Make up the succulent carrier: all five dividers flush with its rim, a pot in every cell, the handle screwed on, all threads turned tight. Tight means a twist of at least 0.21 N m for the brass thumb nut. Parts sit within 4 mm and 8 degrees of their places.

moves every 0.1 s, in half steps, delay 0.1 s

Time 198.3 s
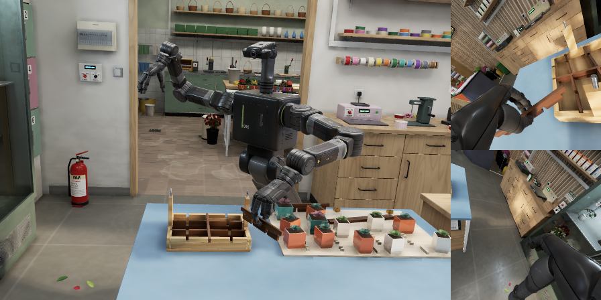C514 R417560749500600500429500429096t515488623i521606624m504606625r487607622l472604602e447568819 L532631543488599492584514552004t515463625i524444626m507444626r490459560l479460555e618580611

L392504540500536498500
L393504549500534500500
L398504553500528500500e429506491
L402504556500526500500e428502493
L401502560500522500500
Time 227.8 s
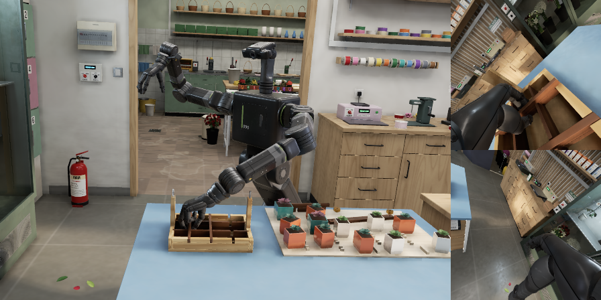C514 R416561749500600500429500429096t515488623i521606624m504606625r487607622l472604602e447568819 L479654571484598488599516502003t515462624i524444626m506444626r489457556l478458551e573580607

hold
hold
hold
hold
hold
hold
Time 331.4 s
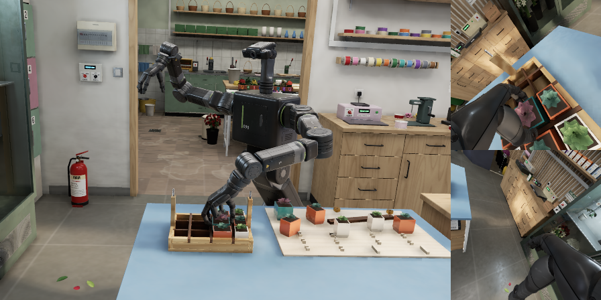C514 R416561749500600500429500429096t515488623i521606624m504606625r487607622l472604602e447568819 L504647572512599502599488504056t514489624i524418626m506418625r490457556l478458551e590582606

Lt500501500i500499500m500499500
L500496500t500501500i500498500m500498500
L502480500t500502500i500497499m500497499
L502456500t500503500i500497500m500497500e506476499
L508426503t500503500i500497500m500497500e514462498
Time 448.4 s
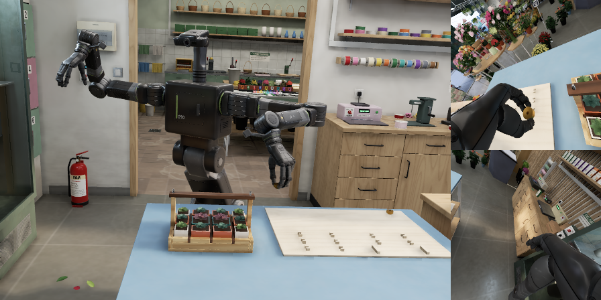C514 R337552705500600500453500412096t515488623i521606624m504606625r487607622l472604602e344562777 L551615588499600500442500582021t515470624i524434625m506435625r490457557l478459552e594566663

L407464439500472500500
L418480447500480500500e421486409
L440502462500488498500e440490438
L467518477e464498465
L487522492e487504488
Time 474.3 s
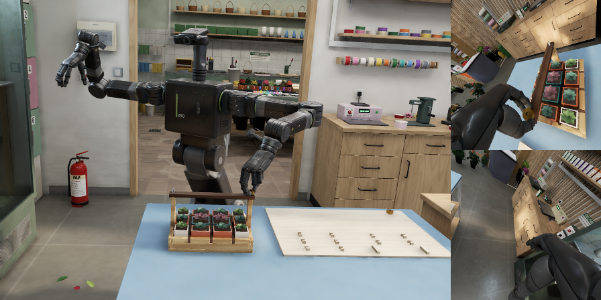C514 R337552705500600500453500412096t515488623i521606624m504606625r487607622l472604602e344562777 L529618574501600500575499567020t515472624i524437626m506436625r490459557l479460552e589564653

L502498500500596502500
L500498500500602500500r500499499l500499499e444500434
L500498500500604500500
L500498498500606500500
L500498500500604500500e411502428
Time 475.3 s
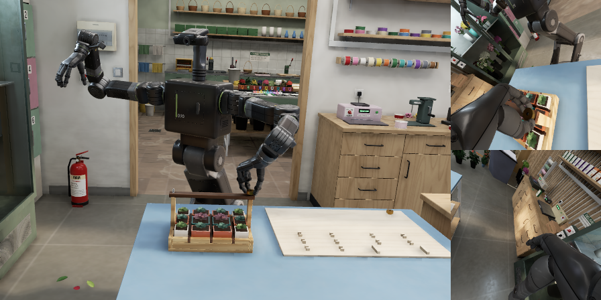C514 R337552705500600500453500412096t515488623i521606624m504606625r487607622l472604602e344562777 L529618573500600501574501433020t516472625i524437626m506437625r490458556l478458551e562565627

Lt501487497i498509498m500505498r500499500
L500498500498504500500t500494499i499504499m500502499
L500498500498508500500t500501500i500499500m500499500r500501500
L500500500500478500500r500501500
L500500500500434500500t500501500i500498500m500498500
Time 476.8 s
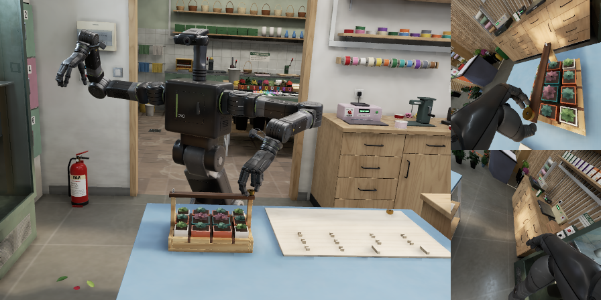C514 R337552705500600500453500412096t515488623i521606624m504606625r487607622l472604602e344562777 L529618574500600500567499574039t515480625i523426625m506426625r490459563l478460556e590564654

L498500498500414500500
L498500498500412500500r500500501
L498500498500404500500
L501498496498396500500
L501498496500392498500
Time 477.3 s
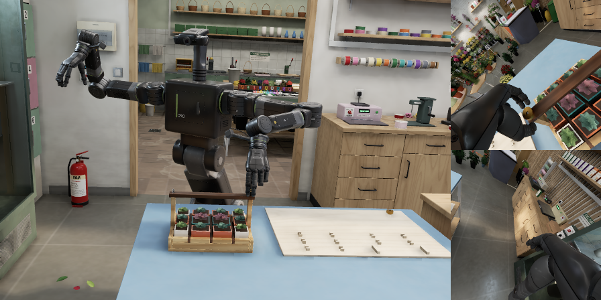C514 R337552705500600500453500412096t515488623i521606624m504606625r487607622l472604602e344562777 L528618574500600501497499600038t515479625i523426625m506426625r490459566l479461559e587564651

L500500498500390498500t500494499i500503500m500504500
L498500498500390498500t500493499i500505500m500505500
Re500502500 L500500500500404498500m500505500e431478439
L500500502502442498500t500496500i500505500m500505500
L502496500i500505500m500505500
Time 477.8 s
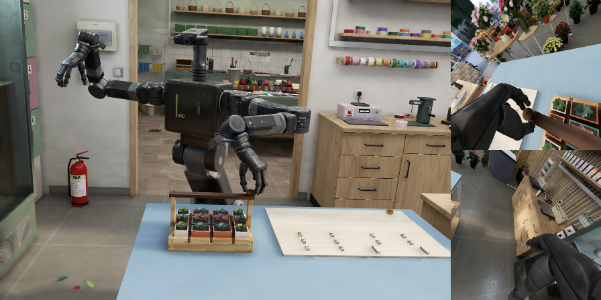C514 R337552705500600500453500412096t515488623i521606624m504606625r487607622l472604602e344562777 L528618574500600500419500559028t515474624i523430625m506431625r490459566l479461559e572566634

Lt500502500i500505500m500505500
Li500505500m500505500
Li500502500m500500499
L500498500500512500500t500494499m500502498
L498498500500550502500t501489498i499503499m500504498r500500497l500499498
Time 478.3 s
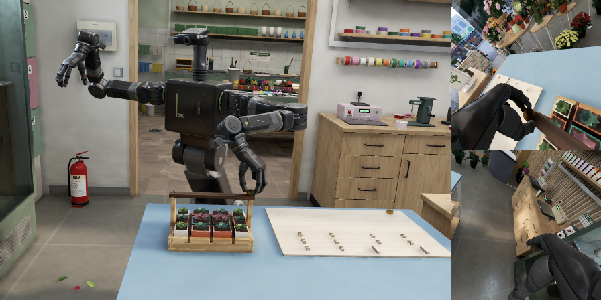C514 R337552705500600500453500412096t515488623i521606624m504606625r487607622l472604602e344562777 L529618573500600500414500550024t515475624i524436626m506436626r490459566l479461559e570564633

L500498500500586502500t501488497i499504498m500505498l501500497
L502498502500602500500t500490498i499505499m500506499r500500497
L502498502500604500500t500489497i500505498m500506498r500500497l501500498
L502498500500606500500i499506498r500500497l500500498
L500498500500604502500t499489497l500500498
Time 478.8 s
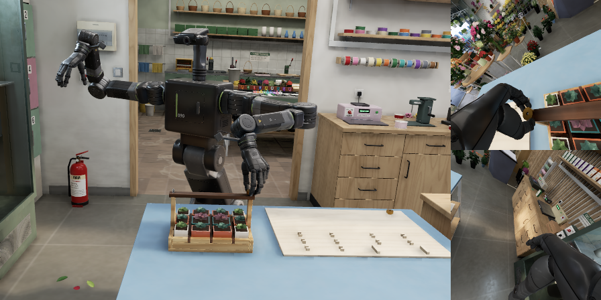C514 R337552705500600500453500412096t515488623i521606624m504606625r487607622l472604602e344562777 L528618574501600501464499593020t516471624i523436625m506436625r490459562l479461556e583564644

L500498500500600502500r500500497l500500498
L502498500500592502500m500507498l500499498
L502498500500588502500
L500498500500582502500r500499498l500499498
L500498500500582502500
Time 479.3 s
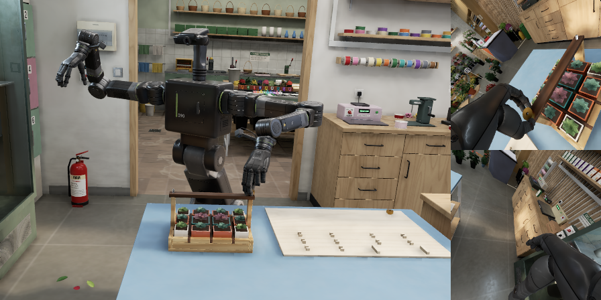C514 R337552705500600500453500412096t515488623i521606624m504606625r487607622l472604602e344562777 L528618574501600501547499588020t516471624i523436625m506436625r490460559l479460553e590564654

L500498500500584502500
L500498500500588500500t498489497m500507497r499499499l500499499
L500498500500594500500
L500498500500602500500
L500498500500606500500r500499499
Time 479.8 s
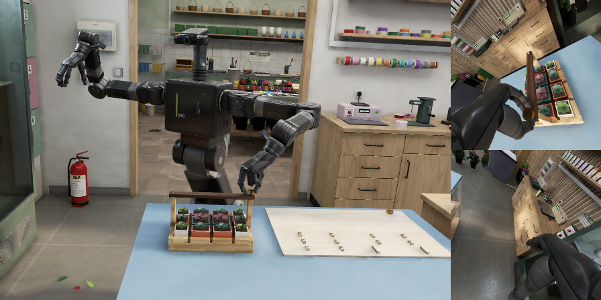C514 R337552705500600500453500412096t515488623i521606624m504606625r487607622l472604602e344562777 L529618574501600500594499533020t516471624i523436625m506436625r490458557l478459551e585564648

L500498500500606500500
L500498500500606500500
L500498500500604500500
L498496500500574500500e432480453
Re501496504
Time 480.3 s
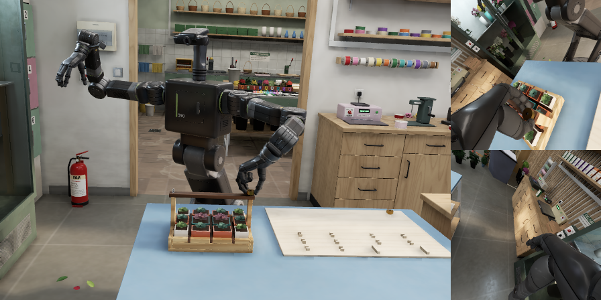C514 R337552705500600500453500412096t515488623i521606624m504606625r487607622l472604602e344562777 L529618574499600499583500444020t515471624i523436625m506436625r490457556l478459551e566567630

L500496500500508498500i500504499
hold
hold
L500498500498504498500t499493499i500502500m500504499
Lt500499500i500501500m500501500
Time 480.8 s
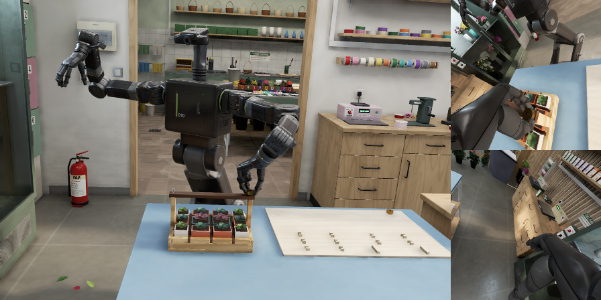C514 R337552705500600500453500412096t515488623i521606624m504606625r487607622l472604602e344562777 L529618574499600500574501433020t515472624i524437625m506436625r490457556l478459551e562564627

L500498500500466500500t500501500i500499500m500499500
L500500500500424500500t500501500i499498500m500499500
L502500502500398500500t499502500i499498500m500498500
L502498502500392500500t500503500i500498500m500497500
L502498502500392502500t500506500i500494500m500492500r500501502l500501501
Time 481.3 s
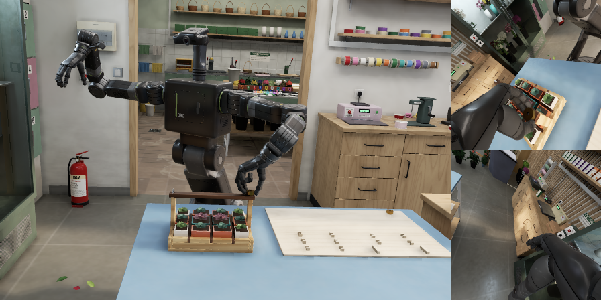C514 R337552705500600500453500412096t515488623i521606624m504606625r487607622l472604602e344562777 L528618573501600500595499468024t515474624i523434625m507435625r490457556l478459551e572565634

L500498502498392502500i500493500r500503503l500501503
L500498500498398500500r500502506l501503504
L498498500498406500500r500501504l501501505
L498498500500412502500r500500503
L498498500500416502500r500500502l500500503
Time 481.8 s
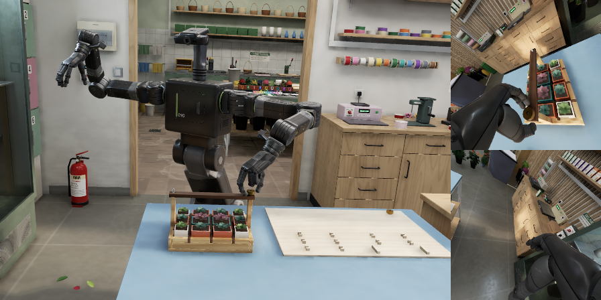C514 R337552705500600500453500412096t515488623i521606624m504606625r487607622l472604602e344562777 L529618574501600500584499555038t515479624i523427625m507427625r490460561l479461555e588564651

L498498500500416502500r500500502
L498500500500416500500r500500502l500500502
L500500498500414500500r500500502
L498498498500408500500r500500502
L498498498500400500500
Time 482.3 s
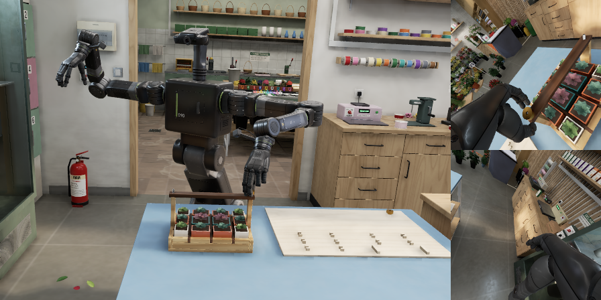C514 R337552705500600500453500412096t515488623i521606624m504606625r487607622l472604602e344562777 L529618574500600501526499597038t515480624i523427625m507427625r490460564l478461559e589563654

L498498498500394500500
L501500496500392498500
L500500498500390498500t500495500i500504500m500505500
L500500498500392498500l500500501
L498500500502414498500i500504500m500505500
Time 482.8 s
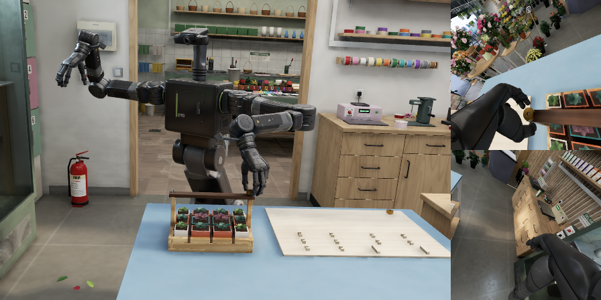C514 R337552705500600500453500412096t515488623i521606624m504606625r487607622l472604602e344562777 L529618574499600500439500580036t515479624i523428625m507428625r490460566l478461559e578566640

L500500500502454498500t500496500i500505500m500505500e466476469
Re500502498 Lt500496500m500505500
Li500505500m500505500
Lt499496500i500505500m500506500
L500500502t499501500i500505500m500501499
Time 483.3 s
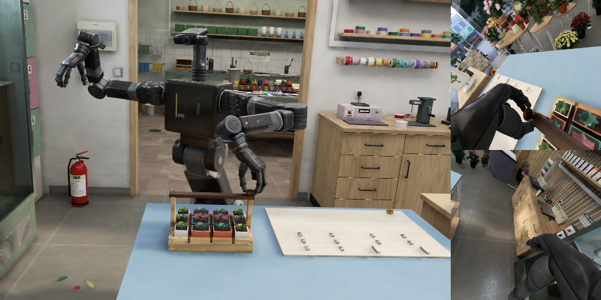C514 R337552705500600500453500412096t515488623i521606624m504606625r487607622l472604602e344562777 L529618573500600500414500550023t516473624i523435625m507435626r490460566l478461560e570563633

L500500502500522500500t500497499i500501499m500503498
L500500502500562500500t500491498i500502499m499504498r500500498l501500498
L500500502500594500500t501486496i499504498m499507497r500500497
L502498502500604500500i499505499l501500497
L502498502500606500500m500507498r500500497l501500497
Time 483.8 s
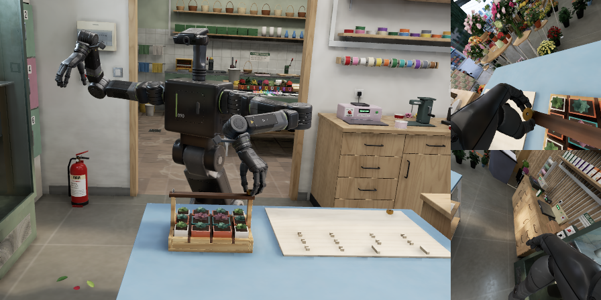C514 R337552705500600500453500412096t515488623i521606624m504606625r487607622l472604602e344562777 L528618573500600500437500578020t516471624i524436625m506436625r490460564l479461558e577564639

L502498500500606502500t498489497i499506498r500500497
L500498500500602502500r500500497l501500498
L500498500500596502500r500500497l500500498
L500498500500590500500
L502498500500586502500r500499497l500500498
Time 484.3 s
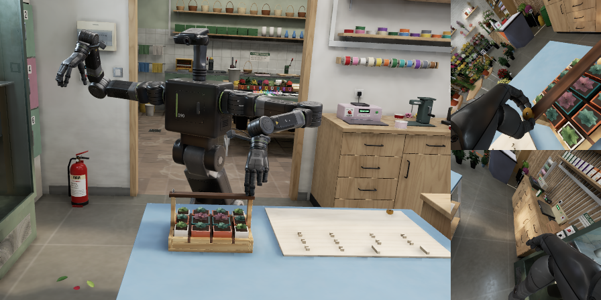C514 R337552705500600500453500412096t515488623i521606624m504606625r487607622l472604602e344562777 L528618574501600501522499598019t517470624i523436625m506436626r490460560l479461555e589564653

L502498500500584502500
L502498498500584502500
L500498498500586500500t498489497m500508497r499499499l500499499
L500498498500590500500
L500498498500596502500
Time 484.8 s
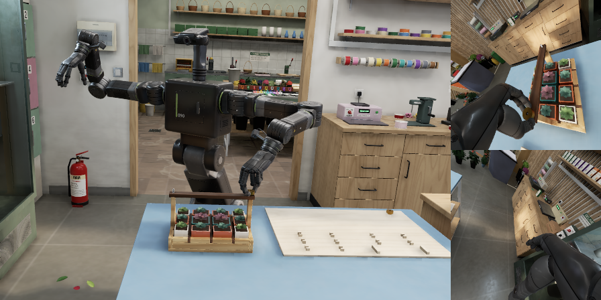C514 R337552705500600500453500412096t515488623i521606624m504606625r487607622l472604602e344562777 L529618574501600500582499557019t516471624i523436625m506436626r490459557l479460553e588564652

L500498500502602502500r500499499l500499499
L500498500502606500500e431496426
L500498500500608500500
L500496498500606500500
L498498500502596500500
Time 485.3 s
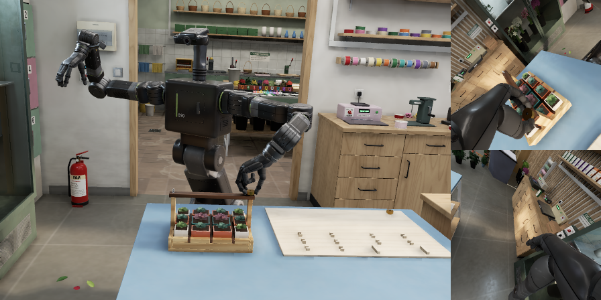C514 R337552705500600500453500412096t515488623i521606624m504606625r487607622l472604602e344562777 L529618574500600499596500472019t516471624i523437625m506436625r490458556l478459551e574564636

L498496500502560500500
L498496500500524500500
hold
hold
hold
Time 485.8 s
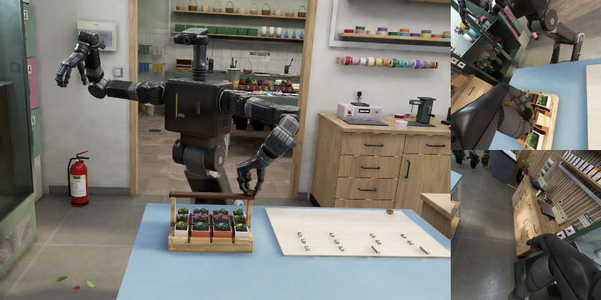C514 R337552705500600500453500412096t515488623i521606624m504606625r487607622l472604602e344562777 L529618574499600500574500433020t516471624i523437625m506436625r490458556l478459551e562565627

hold
L500498500500506500500t499491498i500503499m500505498r500499500
L500498500500504500500t500498500i500501500m500501500e496492497
Re500500498 L498498500500466498500t500501500i500499500m500499500r500501500
L500498500500424498500t500501500i500498500m500499500r500501500
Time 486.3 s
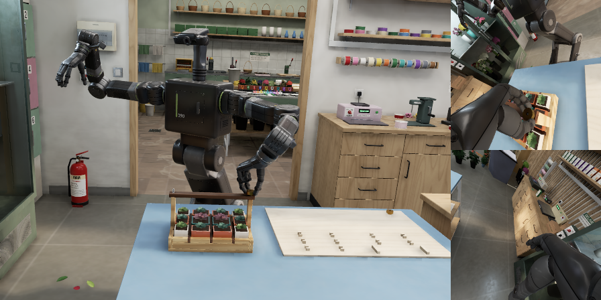C514 R337552705500600500453500412096t515488623i521606624m504606625r487607622l472604602e344562777 L529618573500600500574500433021t516472624i524436625m506436626r490457556l478459551e562565627

L502498500500400500500t499502500i500498500m500498500
L504500503500394502500t500502500i500498500m500497500
L502498502500392502500t500506500i500494500m500492500r500500502l500501501
L500498502500394502500i500493500r500500504l500501503
L498498502498402500500t499504500r500501503
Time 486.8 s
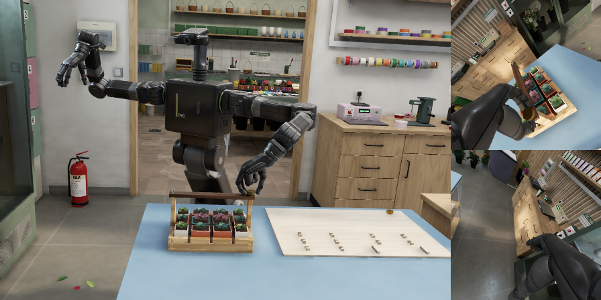C514 R338552705500600500453500412096t515488623i521606624m504606625r487607622l472604602e344562777 L529618573501600500599499514031t516477625i524431625m506430626r490459557l478459552e580564642

L498500500498408500500r500501506l501501506
L498498500500412502500l501501504
L498498500500416502500r500500504l501501504
L500498500500418500500r500500502
L500500500500416500500r500500502l500500502
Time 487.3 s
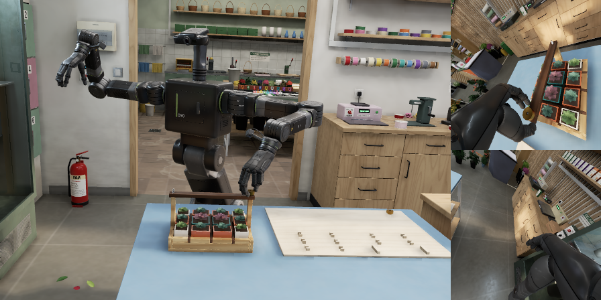C514 R337552705500600500453500412096t515488623i521606624m504606625r487607622l472604602e344562777 L529618574500600500560500580038t515479625i524427625m506427626r490460564l479461558e590564654

L500500498500416500500
L498498498500410500500
L498498498500402500500
L499498496500396500500
L499500496500394500500
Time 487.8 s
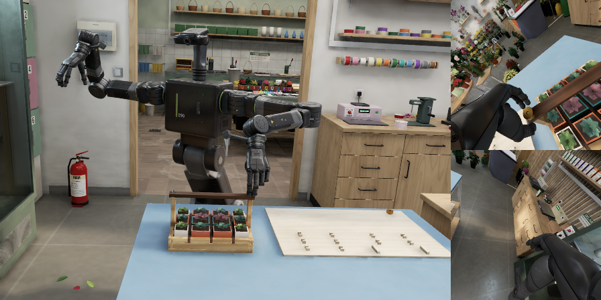C514 R337552705500600500453500412096t515488623i521606624m504606625r487607622l472604602e344562777 L529618574500600500486500599038t515480625i524427625m506427626r490460566l479461560e587564650

L500500498500392498500t500494500i500504501m500506500
L500500500500394498500e429488428
Re500500500 L500498500502414498500i500505500m500506500
L500496498500456498500t500495500i500507500m500506500
L500500500502486498500t500495500i500507500m500506500
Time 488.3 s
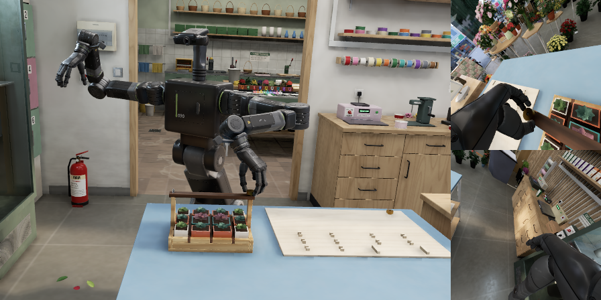C514 R337552705500600500453500412096t515488623i521606624m504606625r487607622l472604602e344562777 L528618573500600500418500557027t515474625i524432626m506433626r490460566l479461560e573563635

Li500506500m500501500
L502500502t500501500i500507500
Lt500494498i499504499m500505498
Lt501486496i499507498m500510497r500500498l500500498
Lt502478493i498510496m499512495r500500497l501500497
hold
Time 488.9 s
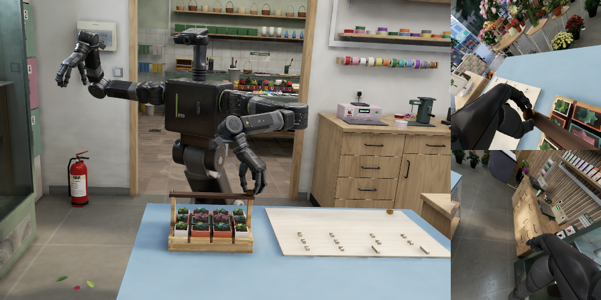C514 R337552705500600500453500412096t515488623i521606624m504606625r487607622l472604602e344562777 L528618573500600500416500555020t515471624i524438626m507436626r490460565l478461559e571563633

Lt501484495i498508497m499509496r500500497l501499497
Lt501482494i498509496m500510496r500500497
L502498502500504500500t501479493i498511496m500511496l500500498
L502498502500530500500t502477492m500512495r500500497l500500498
L502498502500560500500l500500498
L502498502500576502500t501478492r500499497l500499498
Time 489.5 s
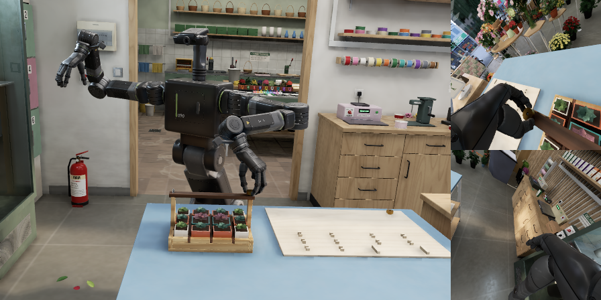C514 R337552705500600500453500412096t515488623i521606624m504606625r487607622l472604602e344562777 L528618573500600501421500561019t516470624i524438625m506436625r490460560l479460555e573563635

L502498500500580502500
L500498500500580500500
L500498500498580500500t499478492i498512496r499499499l500499498
L500498500500580502500
L500498500500580502500
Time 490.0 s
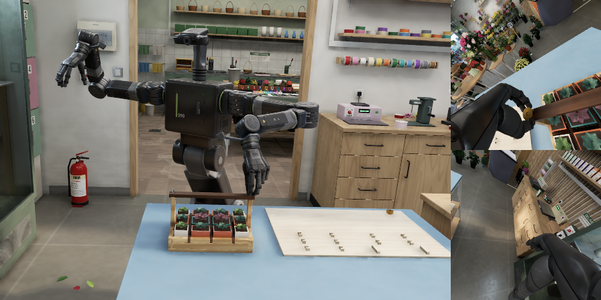C514 R337552705500600500453500412096t515488623i521606624m504606625r487607622l472604602e344562777 L528618574501600501477500597018t517470624i524438625m506436625r490459557l479459552e584564647

L500498500500580500500t499479493r500499499
L502498500500580500500
L502498500500580502500
L502498500500582502500
L502498500500580502500
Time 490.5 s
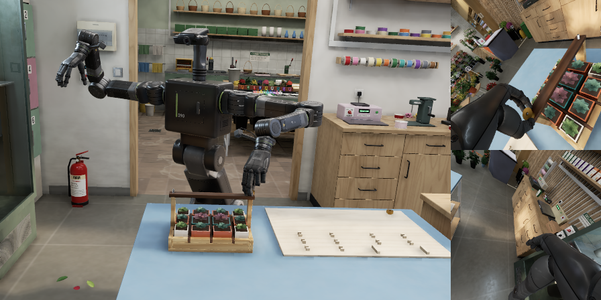C514 R337552705500600500453500412096t515488623i521606624m504606625r487607622l472604602e344562777 L528618574501600501545499589018t516470624i525438625m506436625r490458556l478459551e590564654

L502498500500580500500
L500498500500580502500
L500498500500582502500
L500498498500582502500
L500498498500580500500e458498448
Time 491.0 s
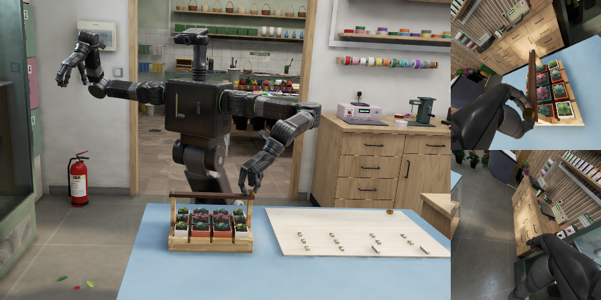C514 R337552705500600500453500412096t515488623i521606624m504606625r487607622l472604602e344562777 L529618574500600500592499539018t516470624i525438625m506436625r490458556l478459551e586564649

L500498500500580500500
L500498500498578500500
L500498500500578500500
L500498500500578500500e433496443
Re502500500 L498498500500580500500
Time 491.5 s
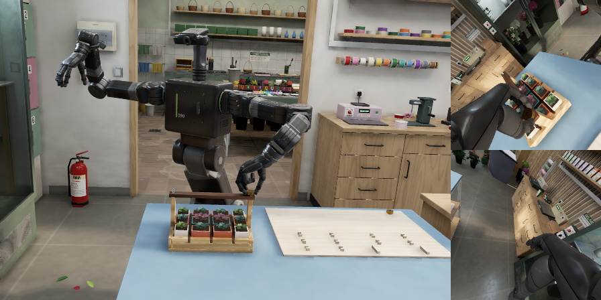C514 R337552705500600500453500412096t515488623i521606624m504606625r487607622l472604602e344562777 L529618574500600500596500472018t516470624i525438625m506436625r490458556l478459551e574565636

L498496500500574500500
L498496500500548498500
L498498500500520498500
hold
hold
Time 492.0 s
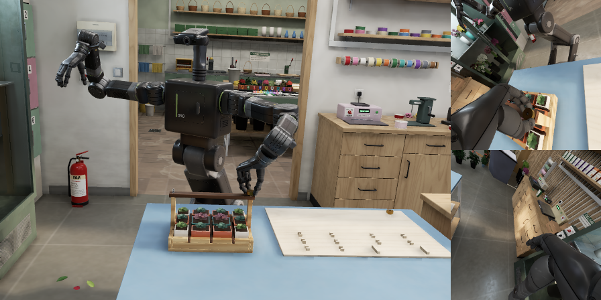C514 R337552705500600500453500412096t515488623i521606624m504606625r487607622l472604602e344562777 L529618573500600500571500429018t516470624i525438625m506437625r490458556l478459551e561564626

Lt498478492
L500498502498504500500t499489497i499506498m500506498
L500498502498508500500t501500500i500501500m500501500
L500498500500486500500t500501500i500499500m500499500
L500498500500442500500t500501500i500498500m500498500
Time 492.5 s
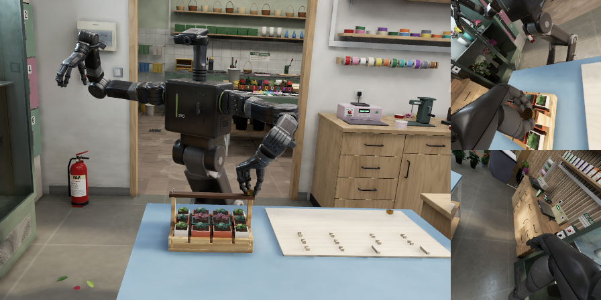C514 R337552705500600500453500412096t515488623i521606624m504606625r487607622l472604602e344562777 L529618574500600499569500427019t517472624i525438625m506436626r490458556l478459551e560564626

L502500500500406500500t499501500i500498500m500497500
L502498502500392500500t499502500i500498500m500497500
L502498502500390502500t499508500i500490500m500492500r500500503l500500502
L500498502498390502500i499490500r500501504l500501503
L500498500498394502500t499504500i499493500r500503504l501502506
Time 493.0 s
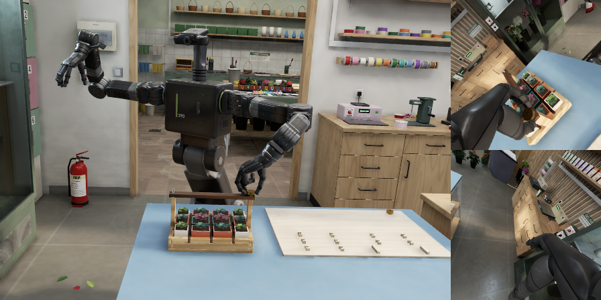C514 R337552705500600500453500412096t515488623i521606624m504606625r487607622l472604602e344562777 L529618573501600500600499492028t516476625i525433626m506431626r490458557l478459551e578564639

L498498500500402502500i499499500r500502505
L498498500500408502500r500500504l500500503
L498498500500412500500r500500504l500500502
L498498500500416500500r500500502l500500502
L498500500500414500500r500500502l501501502
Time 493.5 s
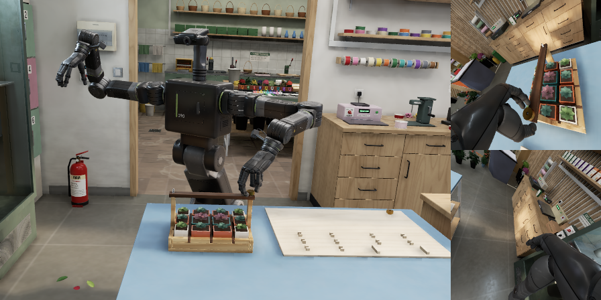C514 R337552705500600500453500412096t515488623i521606624m504606625r487607622l472604602e344562777 L529618574501600500572499570038t515480625i524427626m506426626r490459564l478460557e589564653

L500500500500412500500l500500501
L500498498498410500500r500500501l500500501
L499498496498404500500
L499498496500396500500
L498500498500392500500
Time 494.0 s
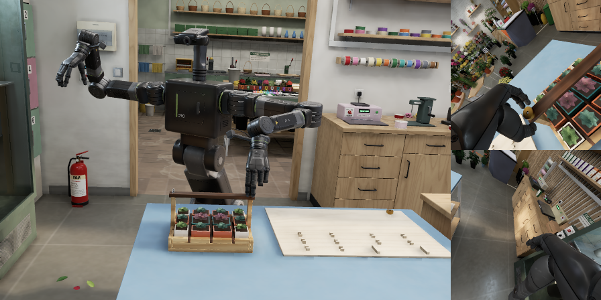C514 R337552705500600500453500412096t515488623i521606624m504606625r487607622l472604602e344562777 L529618574500600500502500600038t515480625i524427626m506426626r490460566l478461559e588564651

L498500498500390500500t500497500i500504500m500503500
L500500498500390498500t500494500i500506500m500506500
Re500502500 L500498498502398498500i500506500e426480434
L500500500502434498500t500495500i500506500m500506500
L500496500500470498500t500495500i500506500m500506500
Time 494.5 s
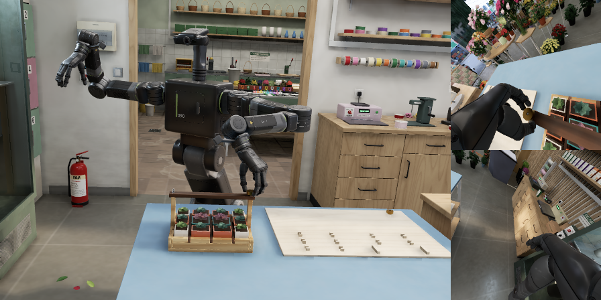C514 R337552705500600500453500412096t515488623i521606624m504606625r487607622l472604602e344562777 L528619574499600500421499561028t515475625i524432626m506431626r490460566l478461560e573565635

Lt500495500i500506500m500506500
Lt500495500i500501500m500501500
Lt500493498i499505498m500505498l501500499
Lt501484495i498509497m500508496r500500497l501500497
Lt501478491i497514495m500512494
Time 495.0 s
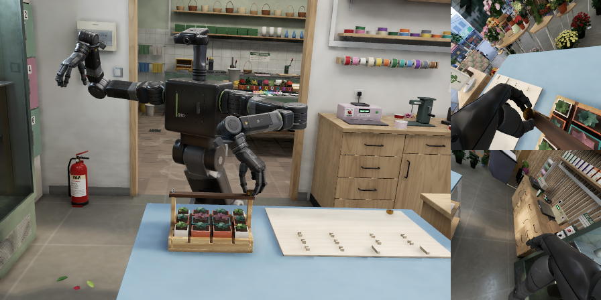C514 R337552705500600500453500412096t515488623i521606624m504606625r487607622l472604602e344562777 L528618574500600500414500550021t516471625i525435626m506435626r490460566l479461559e570563633

Lt501479492r500500497
Lt502478492m499512495r500500497l500500498
Lt502478493i498513496l500500498
Lr500500497l500500498
L502498500500516500500m500511496r500500497l501499498
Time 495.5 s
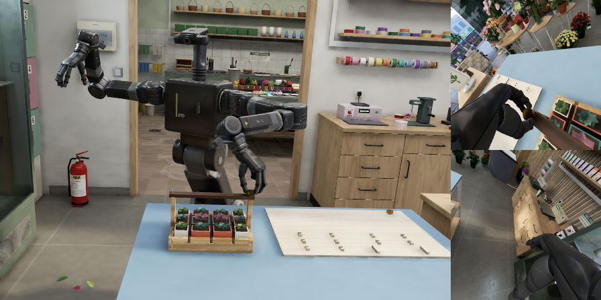C514 R337552705500600500453500412096t515488623i521606624m504606625r487607622l472604602e344562777 L528618573500600500414500551018t515470624i524437625m505437625r490460561l479460555e570563633

L502498500500546500500
L502498500500570502500r500499497l500499498
L502498500500580502500
L500498500500580500500
L500498500500582500500t498478492r499499499l500499499
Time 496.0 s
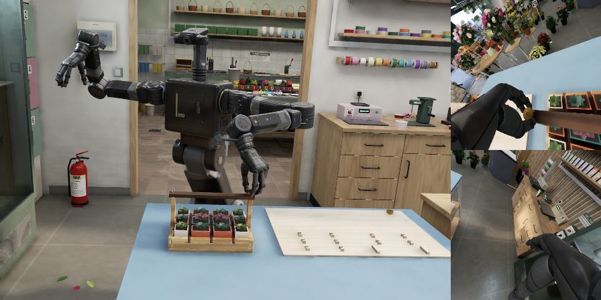C514 R337552705500600500453500412096t515488623i521606624m504606625r487607622l472604602e344562777 L529618574500600500447500585018t519470624i524437625m505438625r490459557l479459552e578563640

L498498500500582500500
L498498500500580500500t495478492m501509496r500499499l500499499
L500498500500570500500
L500498500498550502500t492479492r500498499
L500498500500534502500
